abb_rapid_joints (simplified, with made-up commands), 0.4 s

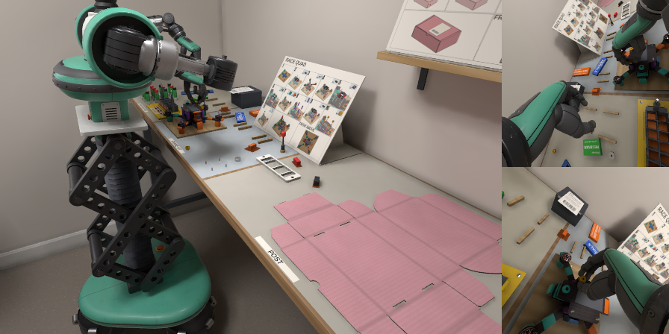R joints 75 -4 -92 107 36 -109 107, 323 151 92, 0 0 -100, 100 -8 0, 8, tips 15 35 124, 24 58 125, 6 58 125, -10 43 56, -22 42 51. L joints 99 101 -92 118 113 -63 -38, 382 354 185, 0 0 -100, -63 77 0, 21, tips 15 -22 125, 15 -72 125, 6 -43 74, -10 -40 66, -22 -39 60. Torso joints 293. Base. Camera -97 -1147 494, 41 78 -47, 89 -46 -1
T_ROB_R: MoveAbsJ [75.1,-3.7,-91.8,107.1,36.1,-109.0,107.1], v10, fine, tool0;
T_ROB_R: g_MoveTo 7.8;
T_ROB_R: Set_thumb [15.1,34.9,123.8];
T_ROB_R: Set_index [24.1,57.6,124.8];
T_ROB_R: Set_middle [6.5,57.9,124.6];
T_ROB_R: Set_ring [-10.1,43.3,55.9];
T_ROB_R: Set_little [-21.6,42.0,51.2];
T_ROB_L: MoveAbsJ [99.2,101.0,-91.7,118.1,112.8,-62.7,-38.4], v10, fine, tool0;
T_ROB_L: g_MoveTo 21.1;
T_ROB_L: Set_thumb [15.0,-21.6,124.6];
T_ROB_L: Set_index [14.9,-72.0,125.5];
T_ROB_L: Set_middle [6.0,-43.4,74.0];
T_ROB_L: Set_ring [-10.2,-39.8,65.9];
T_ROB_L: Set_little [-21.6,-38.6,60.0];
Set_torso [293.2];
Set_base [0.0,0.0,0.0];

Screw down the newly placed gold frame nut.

T_ROB_R: MoveAbsJ [75.1,-3.8,-91.8,107.0,36.2,-109.1,107.0], v10, fine, tool0;
T_ROB_R: g_MoveTo 17.7;
T_ROB_R: Set_thumb [15.0,30.0,124.1];
T_ROB_R: Set_index [24.2,63.5,125.0];
T_ROB_R: Set_middle [6.6,63.9,124.8];
T_ROB_R: Set_ring [-10.1,43.5,55.9];
T_ROB_R: Set_little [-21.2,41.2,51.8];
T_ROB_L: g_MoveTo 21.4;
T_ROB_L: Set_thumb [14.9,-21.3,124.6];
T_ROB_L: Set_index [14.8,-71.7,125.4];
T_ROB_L: Set_middle [5.9,-43.7,73.5];
T_ROB_L: Set_ring [-10.2,-39.8,65.8];
T_ROB_L: Set_little [-21.4,-38.6,60.0];
Set_base [0.0,0.1,0.0];
